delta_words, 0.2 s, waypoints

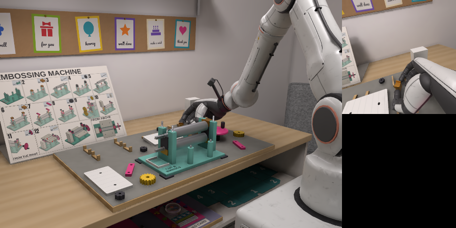R 47 386 1172, -70 71 -12, -17 0 99, 16, tips 24 40 155, 24 93 157, 9 61 105, -14 57 93, -30 55 84. Base. Camera 415, 0 27 96, 100 -2 0

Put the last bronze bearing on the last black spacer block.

R down 1 tipaway 0 close 3t500503500i500496500m500500500r500500500l499501500 B500500500
